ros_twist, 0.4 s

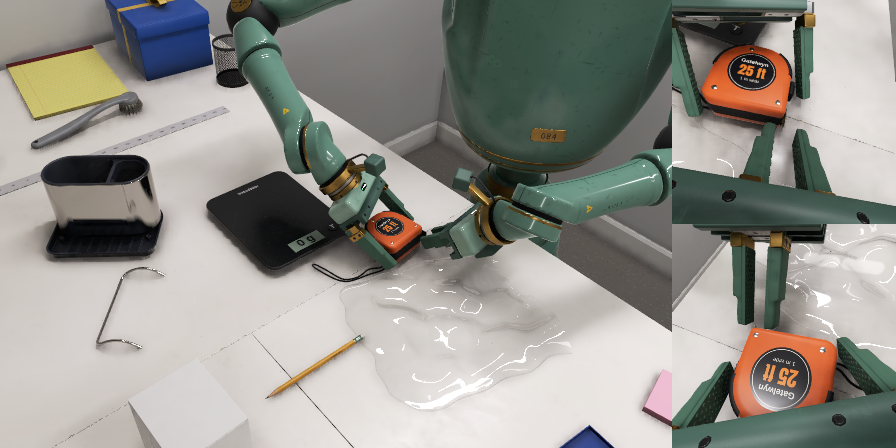R 346 -253 23, 17 70 -69, 98 -22 1, 106. L 342 -192 28, -45 -59 -67, -80 61 -1, 20. Camera 1116 -276 705, -76 -8 -65, -11 99 1

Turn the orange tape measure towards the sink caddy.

right_twist: {linear: {x: -0.001, y: 0.001, z: 0.002}, angular: {x: 0.00, y: 0.00, z: -0.02}}
right_gripper: {position: 0.106}
left_twist: {linear: {x: -0.011, y: -0.017, z: -0.016}, angular: {x: 0.00, y: 0.00, z: 0.00}}
left_gripper: {position: 0.020}
